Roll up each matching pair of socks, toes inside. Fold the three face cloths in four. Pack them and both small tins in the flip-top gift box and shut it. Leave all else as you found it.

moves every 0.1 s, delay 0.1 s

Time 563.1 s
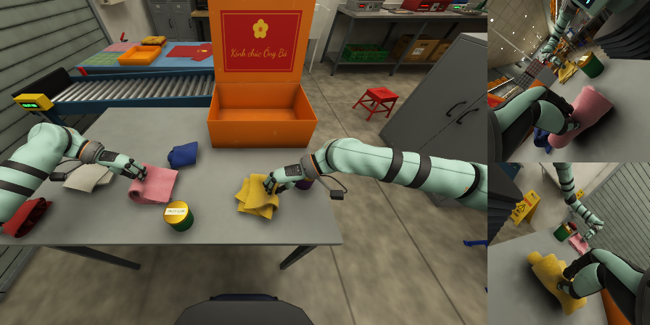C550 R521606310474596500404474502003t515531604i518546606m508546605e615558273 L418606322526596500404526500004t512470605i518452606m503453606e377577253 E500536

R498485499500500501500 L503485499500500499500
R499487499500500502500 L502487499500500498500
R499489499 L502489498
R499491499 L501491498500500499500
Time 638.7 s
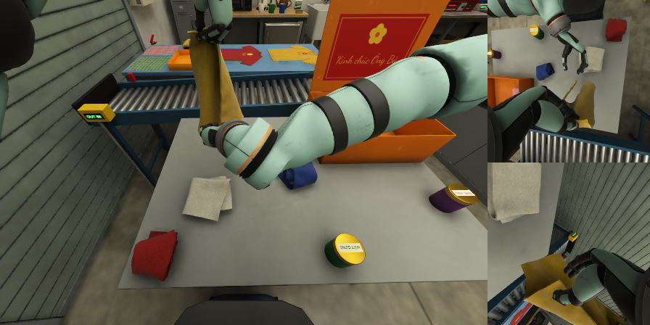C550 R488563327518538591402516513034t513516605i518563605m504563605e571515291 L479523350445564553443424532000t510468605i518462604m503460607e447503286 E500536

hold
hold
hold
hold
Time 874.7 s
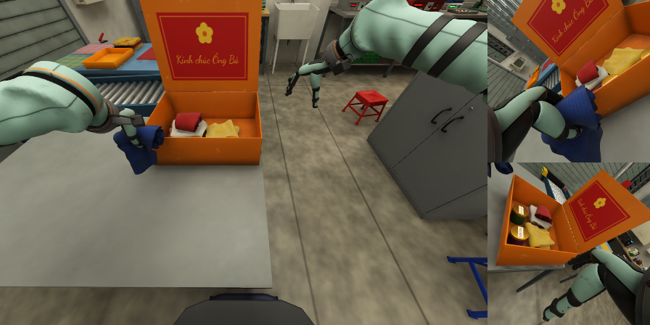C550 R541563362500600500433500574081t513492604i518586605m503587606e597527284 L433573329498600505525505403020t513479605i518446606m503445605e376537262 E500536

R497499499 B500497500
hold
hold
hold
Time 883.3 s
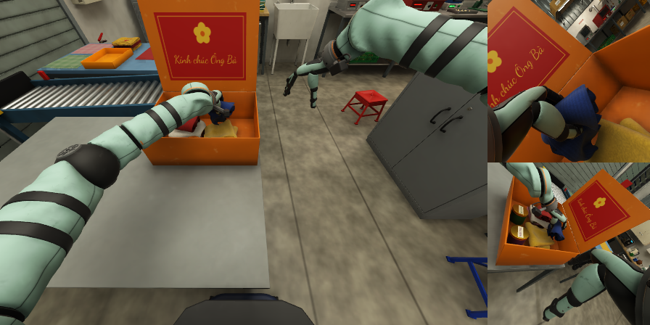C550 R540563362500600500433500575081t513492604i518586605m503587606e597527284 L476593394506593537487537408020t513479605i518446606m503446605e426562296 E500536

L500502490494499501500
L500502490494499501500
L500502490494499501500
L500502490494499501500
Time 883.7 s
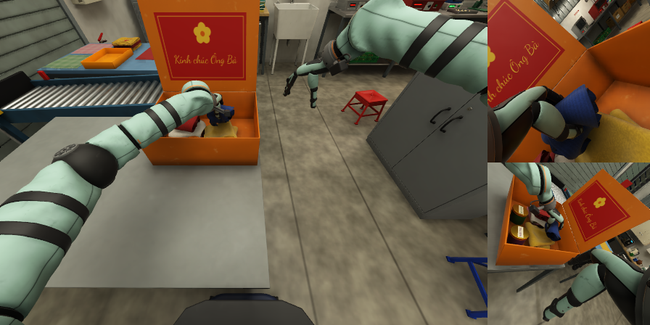C550 R540563362500600500433500575081t513492604i518586605m503587606e597527284 L476595390503596528488529405020t513479605i518446606m503446605e425562296 E500536

L499502490494499500500
L499502491495498500500
L499503492495498501500
L499503492495499501500
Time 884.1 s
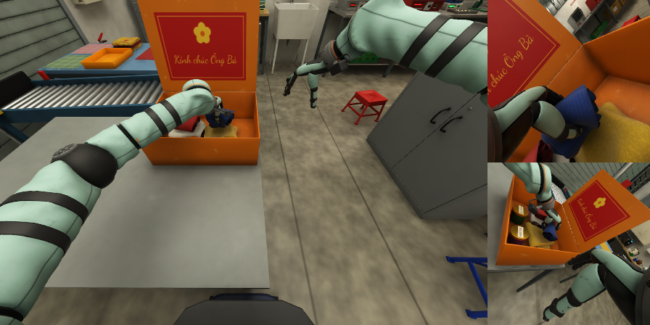C550 R540563362500600500433500575081t513492604i518586605m503587606e597527285 L475597386502598521490521403020t513479605i518446606m503446605e425562296 E500536

L500503492495498500500
L500503492495498500500
L499503492495498501500
L499504493496498500500
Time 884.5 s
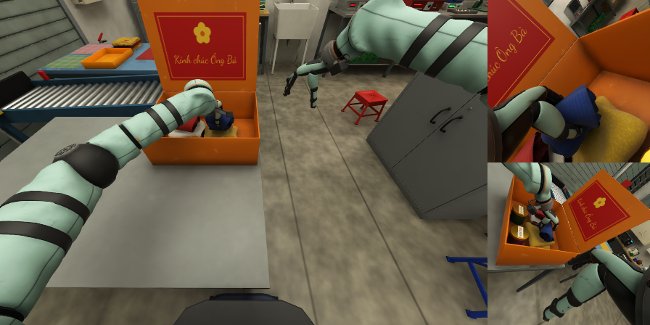C550 R540563362500600500433500575081t513492604i518586605m503587606e597527284 L475599383501599513492513401020t513479605i518446606m503446605e425562296 E500536

L499504493496498500500
L499504493496499500500
L500504494496499500500
L500505495496498500500
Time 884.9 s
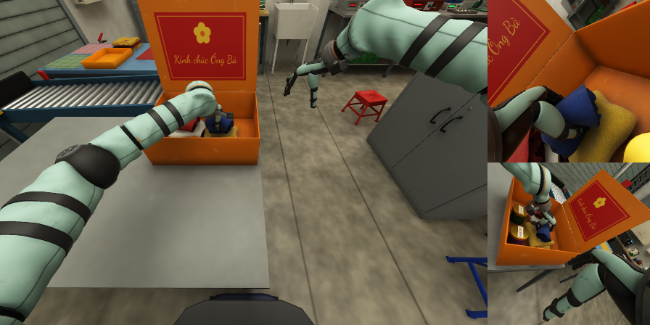C550 R540563362500600500433500575081t513492604i518586605m503587606e597527284 L475601381501600508494508400020t513479605i518446606m503446605e426562296 E500536

L499505495497498500500
L499504495498498501500
L500502496498499501500
L500500497
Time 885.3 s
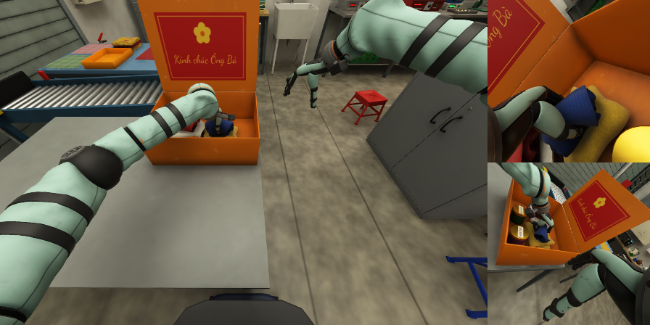C550 R540563362500600500433500575081t513492604i518586605m503587606e597527284 L475604379500600503497503400020t513479605i518446606m503446605e427563296 E500536

hold
hold
L499499500498499499500
L499499501496499499500
L500498501495499500500
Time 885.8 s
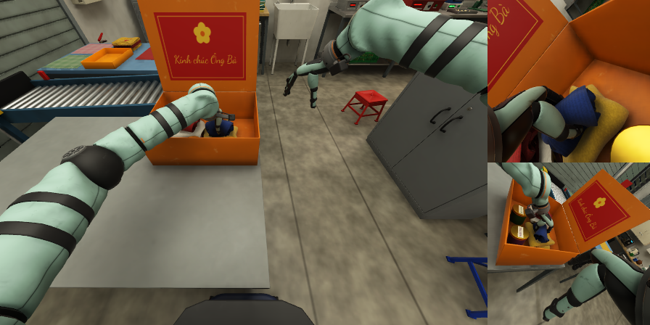C550 R540563362500600500433500575081t513492604i518586605m503587606e597527285 L475605379500600501498501400020t513479605i518446606m503446605e428563296 E500536

L500498501495499501500
L500498501496499500500
L499499500497500500500
L500498499498500500500
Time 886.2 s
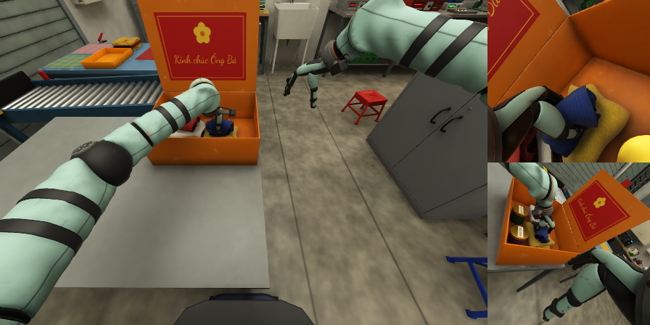C550 R540563362500600500433500575081t513492604i518586605m503587606e597527284 L475605380500600493499493400020t513479605i518446606m503446605e432561297 E500536

hold
L499498498
hold
hold
hold
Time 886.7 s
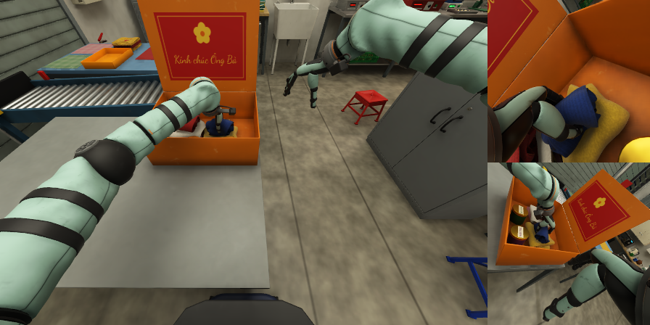C550 R540563362500600500433500575081t513492604i518586605m503587606e597527284 L475605380500600491499491400020t513479605i518446606m503446605e434561297 E500536

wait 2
Lt500499500i500501500m500500501
Lt499509501i500490502m500489502
Lt500523501i500474501m500477502
Lt500529498i500469498m500468499
Lt500522497i500476496
Lt500512497i500488497
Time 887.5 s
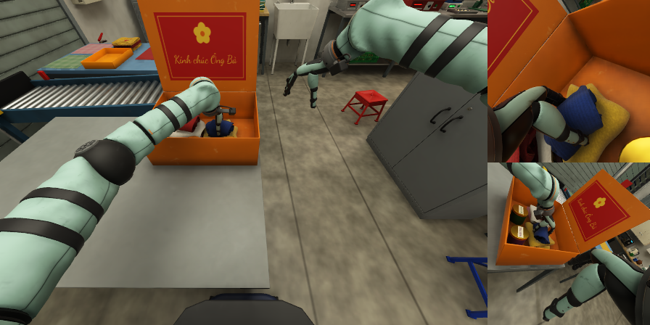C550 R540563362500600500433500575081t513492604i518586605m503587606e597527284 L475605380500600491499491400063t513499606i518423607m503424608e434561297 E500536

hold
hold
hold
hold
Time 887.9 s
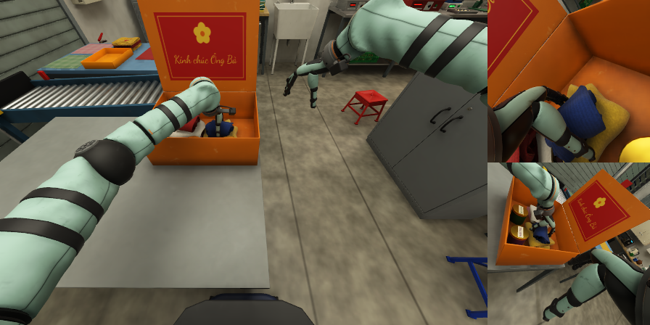C550 R540563362500600500433500575081t513492604i518586605m503587606e597527284 L475605380500600491499491400081t512510603i518411604m503411605e434561297 E500536

hold
hold
hold
hold
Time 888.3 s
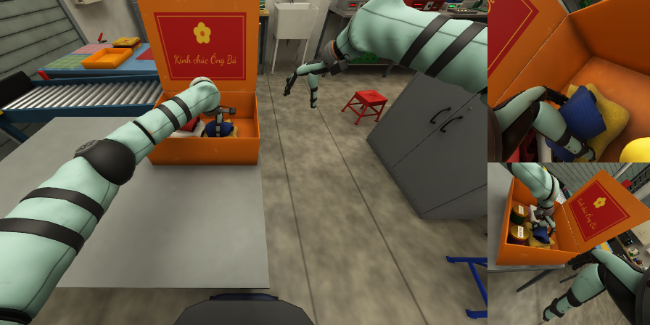C550 R540563362500600500433500575081t513492604i518586605m503587606e597527284 L475605380500600491499491400081t512511603i518411604m503411605e434561297 E500536

L499497498
hold
hold
L499498498501500500500
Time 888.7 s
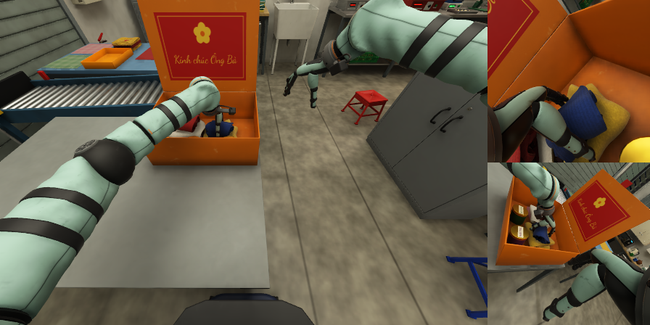C550 R540563362500600500433500575081t513492604i518586605m503587606e597527284 L475605380500600491499491400081t512511603i518411604m503411605e434561297 E500536

hold
hold
L500497498
hold
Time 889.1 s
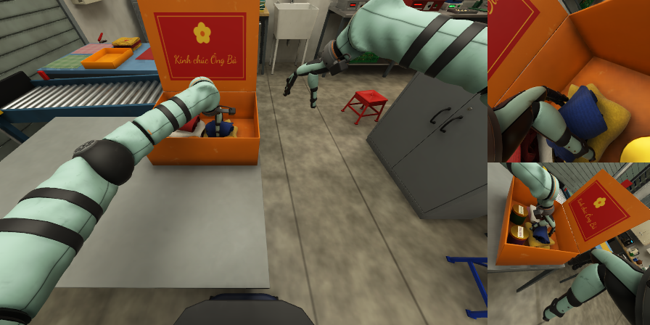C550 R540563362500600500433500575081t513492604i518586605m503587606e597527284 L475605380500600492499492400081t512511603i518411604m503411605e433561297 E500536

hold
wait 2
L499497498
L500497498501500500500
hold
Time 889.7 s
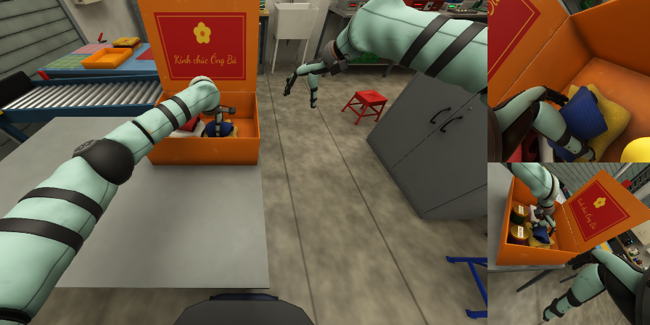C550 R540563362500600500433500575081t513492604i518586605m503587606e597527284 L475604380500600492499492400081t512511603i518411604m503411605e433560297 E500536

L499498497
hold
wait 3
L500497498
hold
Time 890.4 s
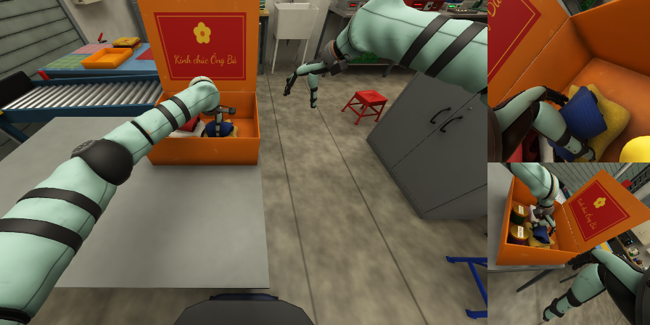C550 R540563362500600500433500575081t513492604i518586605m503587606e597527284 L475604380500600493499493400081t512511603i518411604m503411605e433561297 E500536

hold
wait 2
L499496499501500500500
L499493499
L499490499
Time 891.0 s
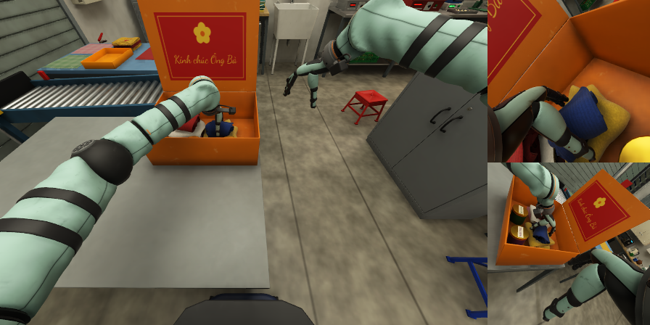C550 R540563362500600500433500575081t513492604i518586605m503587606e597527284 L475604380500600493499493400081t512511603i518411604m503411605e433560297 E500536

L499489499501500500500
L499489498
L500488498501500500500
L499485499
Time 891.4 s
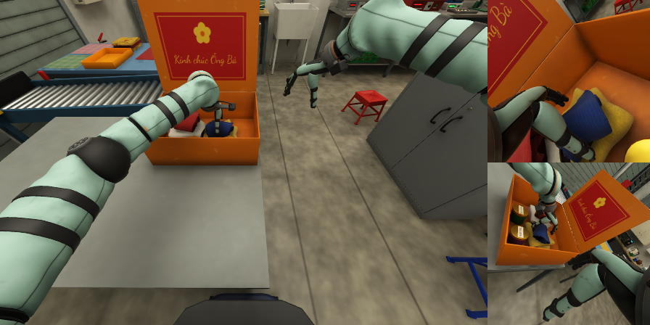C550 R540563362500600500433500575081t513492604i518586605m503587606e597527284 L475600380500600494499494400081t512511603i518411604m503411605e432559298 E500536

L499483498501501500500
L499481497502501500500
L499479497502502500500
L498478497502502500500e498488501
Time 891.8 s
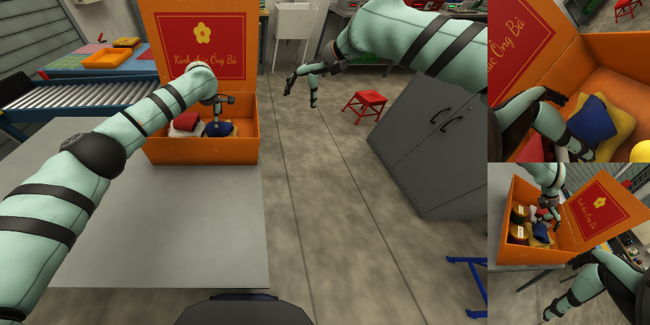C550 R540563362500600500433500575081t513492604i518586605m503587606e597527284 L475593380500600496498496400081t512511603i518411604m503411605e431556298 E500536

L498477497501502500500
L497477495501502500500
L496477493501502500500
L494477491501503500500
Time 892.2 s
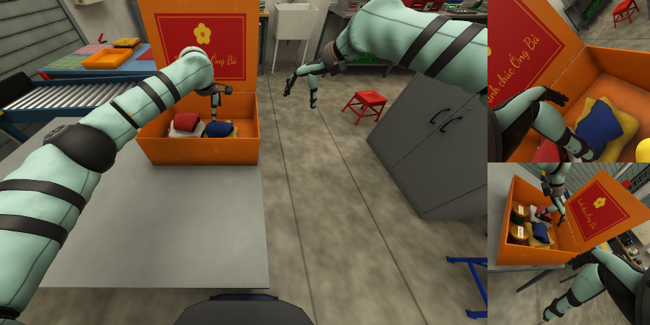C550 R540563362500600500433500575081t513492604i518586605m503587606e597527285 L474584380499600499495499400081t512511603i518411604m503411605e428552298 E500536

L493477489501503499500
L492478487500503499500
L490479486500504500500
L487481483500504500500
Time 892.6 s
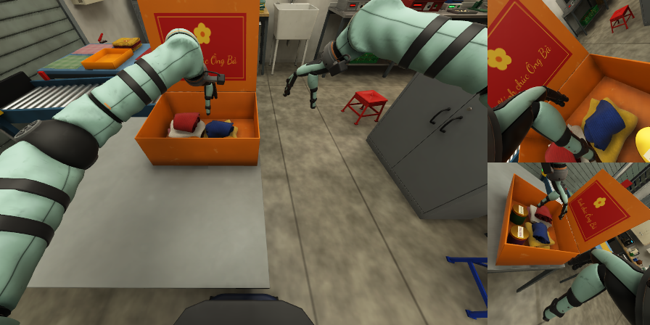C550 R540563362500600500433500575081t513492604i518586605m503587606e597527285 L472575375500600500491500400081t512511603i518411604m503411605e422549297 E500536

L484483479500504500500
L481485476500505500500
L480487475499505500500
L481489478499505500500
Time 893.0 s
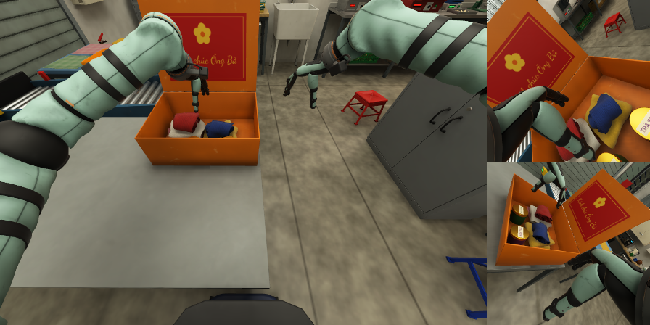C550 R540563362500600500433500575081t513492604i518586605m503587606e597527285 L465568367500600501484501401081t512511603i518411604m503411605e411547293 E500536

L485491482499504500500
L492495489
hold
hold
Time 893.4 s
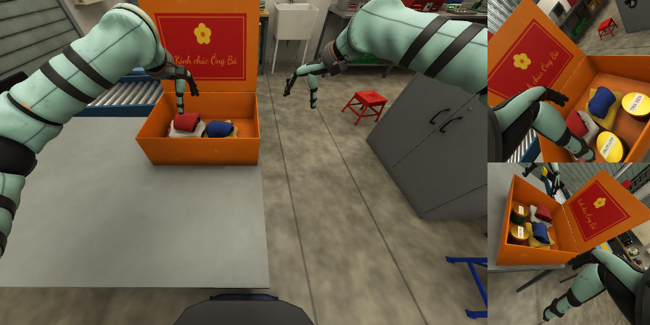C550 R540563362500600500433500575081t513492604i518586605m503587606e597527285 L459564360500600501479501402081t512511603i518411604m503411605e403546289 E500536

hold
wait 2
L500498499
hold
hold
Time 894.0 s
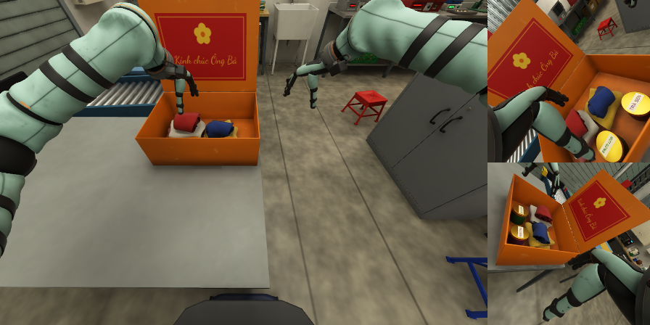C550 R540563362500600500433500575081t513492604i518586605m503587606e597527285 L459564360500600500479500402081t512511603i518411604m503411605e403546289 E500536

R502492495502498499500t500504500i500499500m500498499 L495498496500501500500
R504486492505495497500t500510500i500493500m500493499 L490498493500502500500
R505482490507493497500t500512500i500489500m500489500 L486497490500502500500
R506479489507492496500t500505500i500490499m500493500 L484497489500503500500
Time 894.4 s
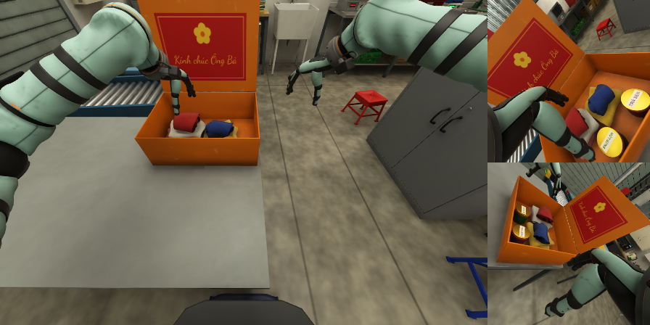C550 R542560360503600505430498571070t513499605i518581606m503582605e599526283 L456564358500600500477500403081t512511603i518411604m503411605e401546287 E500536

R507477488508491496500t500504500i500496500m500495500 L483497488500503500500
R507476487509491496500t500505500m500499500 L481498488500503500500
R508476487509490495500t500511500i500496500m500497500 L480497488500504500500
R509474486509489494500t500502500i500499500m500499500 L480497487500504500500
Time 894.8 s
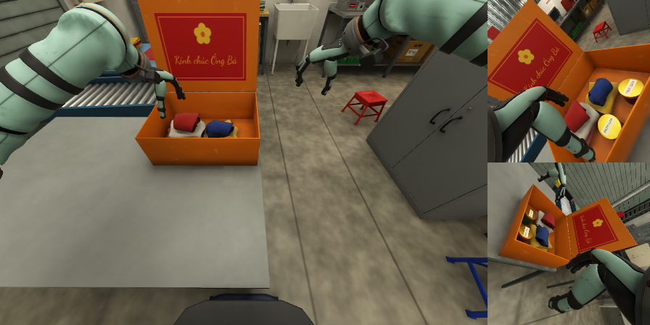C550 R544552357507598517422495562058t513505604i518575605m503576605e604523279 L449564354500600501473501404081t512511603i518411604m503411605e394546282 E500536

R509473486509489494500t500497500m500498500 L479497486500504500500
R509473485510489495500i500501500 L479498486499504500500
R509473485510490495500t500497500 L478498486499504500500
R510474485509490495500 L479497486500504500500
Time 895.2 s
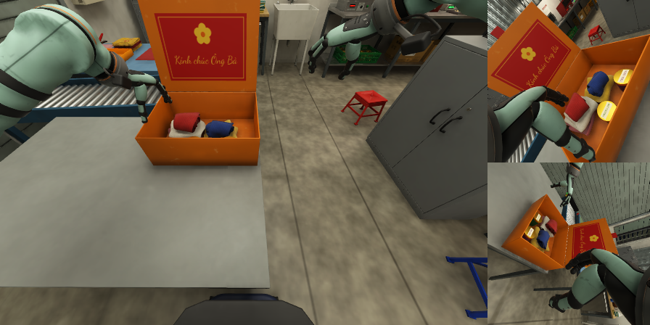C550 R549539351511593535411493545055t513506605i518573605m503574605e609521273 L439563348500600501466501406081t512511603i518411604m503411605e386546275 E500536

R509475485508490495500 L480498487500503500500
R509475485508490495500 L480498488499503500500
R509475485509490495500 L480499488499504500500
R509476485509490495500 L480499487500504500500
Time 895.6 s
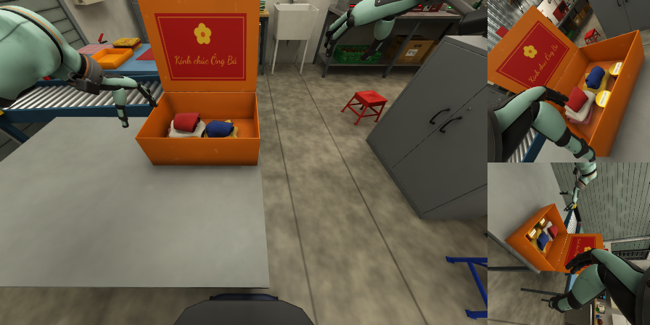C550 R553529346512587548405495532055t513506605i518573605m503574605e613519268 L431563344500600501462501408081t512511603i518411604m503411605e379546268 E500536

R509475484509490495500 L479499486500504500500
R510473482509489495500e505493488 L478500486500504501500
R510472481510488495500e506495487 L477501486499504500500
R511472481510489494500 L477501486499504500500
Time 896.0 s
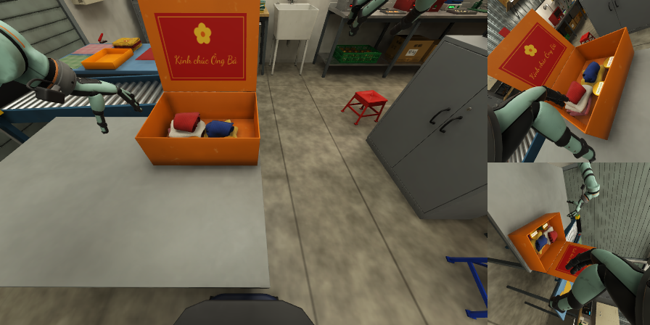C550 R557518340509578561401499516055t513506605i518573605m503574605e616517262 L422563338500600501456501410081t512511603i518411604m503411605e374544259 E500536

R511473481510489494500 L478501486500504500500
R510474481510489495500 L478501486500503500500
R510475482510490495500 L479501487500503500500
R509476484509490495500 L481500488500504501500
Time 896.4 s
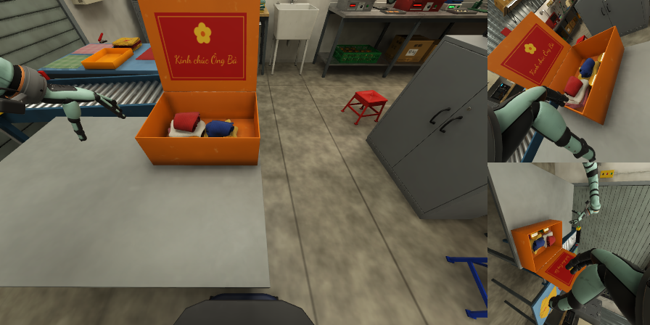C550 R561505331503565576400508497055t513506605i518573605m503574605e619516256 L411564332500600501450501413081t512511603i518411604m503411605e370541249 E500536

R508479486508491495500 L483501489499503501500
R508481487507493496500 L485501490499502500500
R506485489506494497500 L487500491500502500500
R505488491504495498500 L490500493500502500500
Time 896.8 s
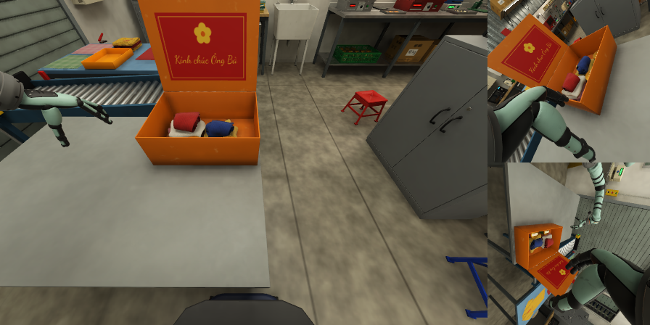C550 R565496326497556583402515486055t513506605i518573605m503574605e620515253 L404565328500600500446500416081t512511603i518411604m503411605e368537241 E500536

R503493495502498499500 L495499495
R501497498
R500499499500500500500
hold
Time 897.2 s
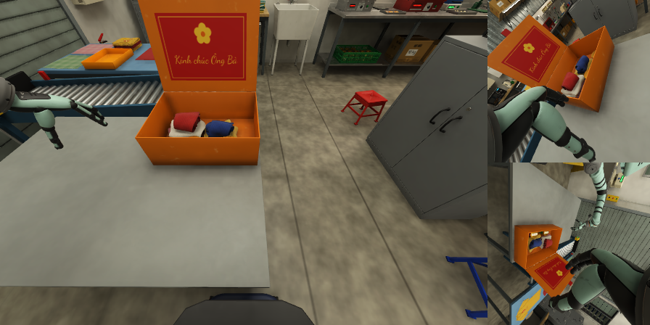C550 R566494324495554584403517483055t513506605i518573605m503574605e620515252 L402566327500600500445500416081t512511603i518411604m503411605e368535239 E500536

hold
hold
B500498502
B499490508
B497480516
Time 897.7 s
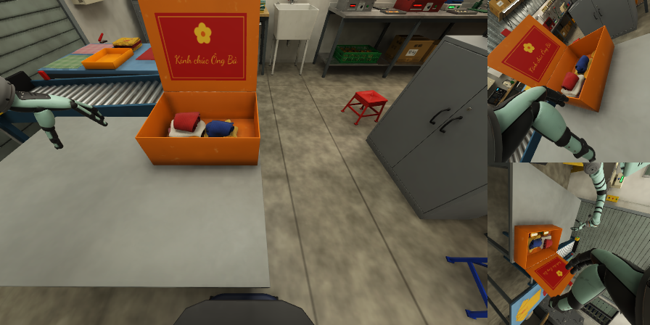C550 R565494324495554584403517483055t513506605i518573605m503574605e621515252 L402566326500600500445500416081t512511603i518411604m503411605e368535239 E500536

R506499498 L504497498 B496470524
B496461532
B495453539
B494446544
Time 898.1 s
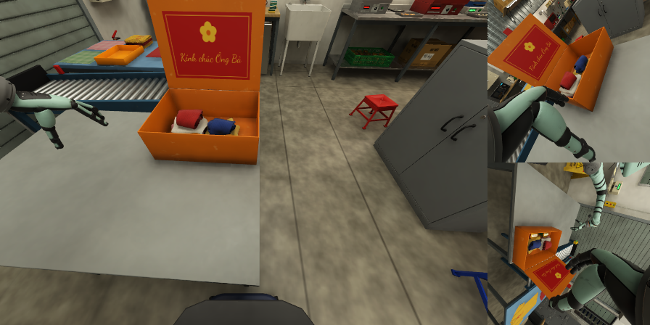C550 R566493324495554584403517483055t513506605i518573605m503574605e622515252 L402566326500600500445500416081t512511603i518411604m503411605e369535239 E500536

B494440548
B494436552
B494434554
B494434554
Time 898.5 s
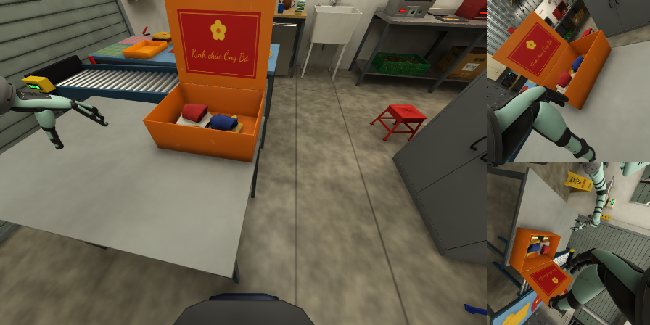C550 R566494324495554584403517483055t513506605i518573605m503574605e621515253 L402566327500600500445500416081t512511603i518411604m503411605e368536239 E500536

B494435554
B495437552
B495442547
B495449542
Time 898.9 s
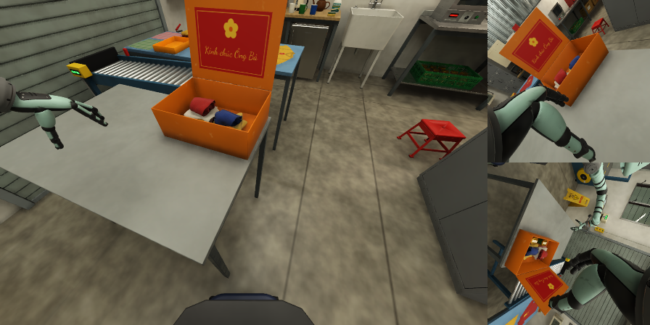C550 R565494324495554584403517483055t513506605i518573605m503574605e620515253 L401566327500600500445500416081t512511603i518411604m503411605e368536239 E500536

B495456536
B496464529
B497474521
B498484513
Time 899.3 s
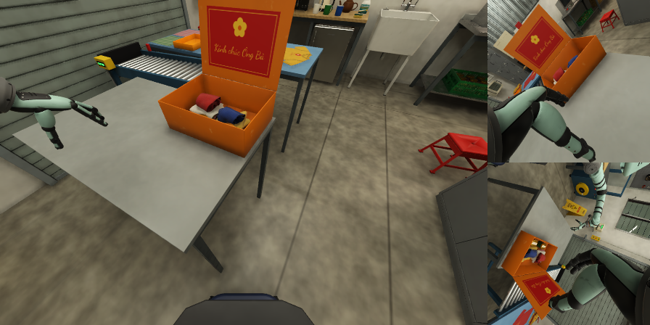C550 R565494324495554584403517483055t513506605i518573605m503574605e621515254 L401565327500600500445500416081t512511603i518411604m503411605e368536238 E500536

B499493506
B502496505
B506491510
B511484517
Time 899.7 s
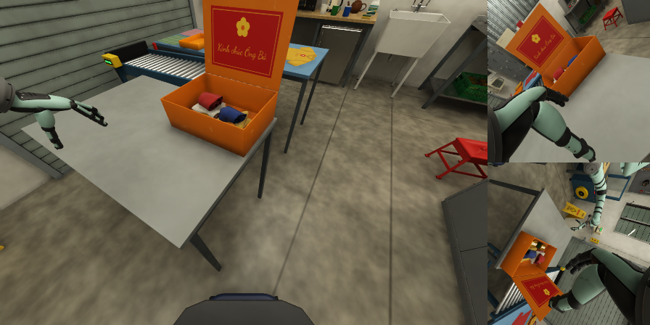C550 R565494324495554584403517483055t513506605i518573605m503574605e620515253 L401566327500600500445500416081t512511603i518411604m503411605e368536239 E500536

B515478524
B518471531
B522465538
B526461544
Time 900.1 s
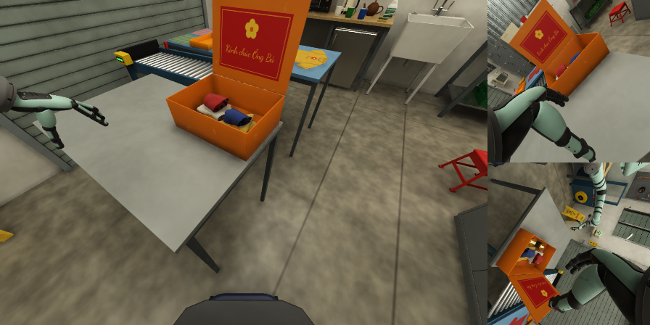C550 R566494325495554584403517483055t513506605i518573605m503574605e621515253 L402566327500600500445500416081t512511603i518411604m503411605e368536239 E500536

B529457548
B532452553
B535449557
B537446560
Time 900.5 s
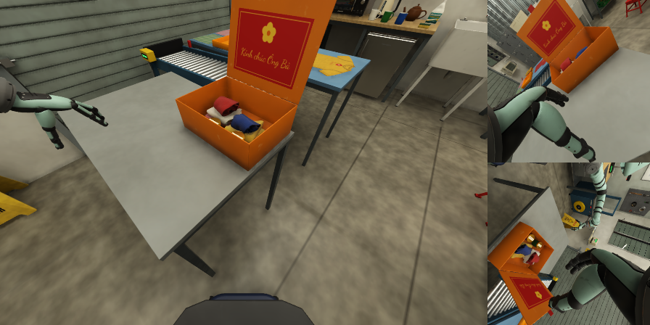C550 R565494324495554584403517483055t513506605i518573605m503574605e621515253 L402566327500600500445500416081t512511603i518411604m503411605e368536240 E500536

B539443562
B539442564
B540442565
B540443564
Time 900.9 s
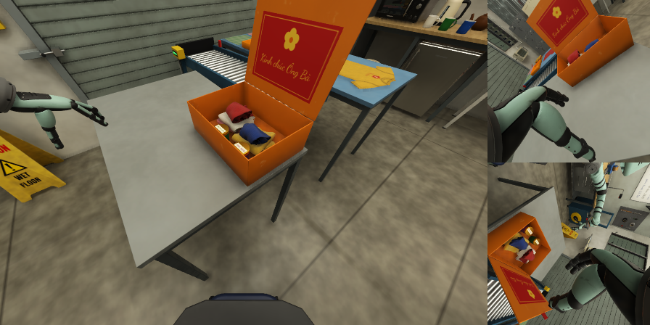C550 R565494324495554584403517483055t513506605i518573605m503574605e620515253 L401566327500600500445500416081t512511603i518411604m503411605e368536239 E500536

B539443563
B538444562
B536447559
B534450556
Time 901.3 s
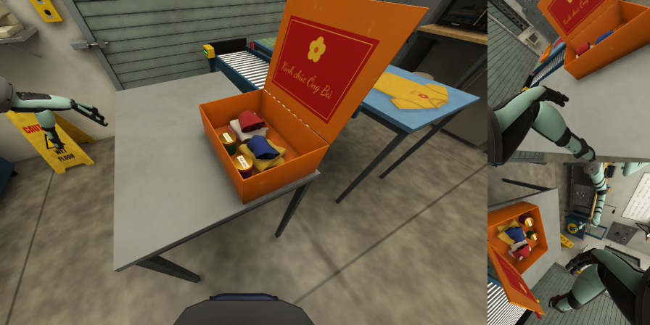C550 R565494324495554584403517483055t513506605i518573605m503574605e620515253 L401566327500600500445500416081t512511603i518411604m503411605e367536239 E500536

B532453553
B529457548
B525461542
B521467536
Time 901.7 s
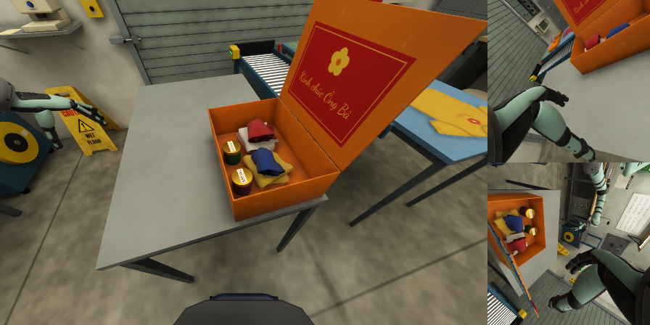C550 R565494324495554584403517483055t513506605i518573605m503574605e620515252 L401565326500600500445500416081t512511603i518411604m503411605e367535239 E500536

B518473530
B514478524
B510485516
B505492509
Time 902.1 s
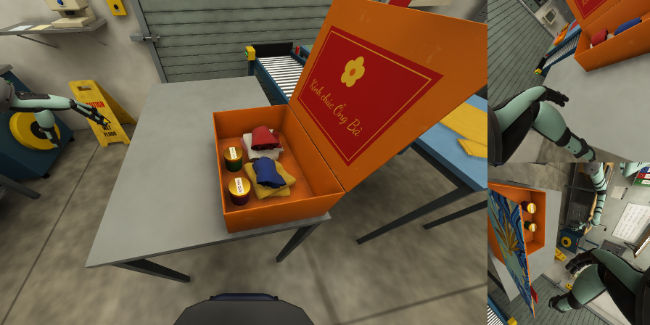C550 R565494324495554584403517483055t513506605i518573605m503574605e620515254 L401565326500600500445500416081t512511603i518411604m503411605e368535238 E500536

hold
hold
hold
hold
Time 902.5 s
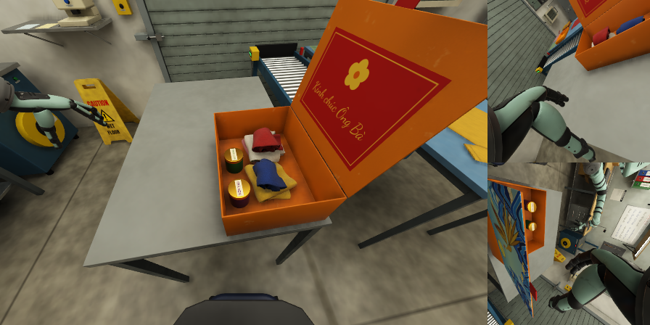C550 R565494324495554584403517483055t513506605i518573605m503574605e620515252 L402565326500600500445500416081t512511603i518411604m503411605e368535238 E500536

hold
hold
hold
hold
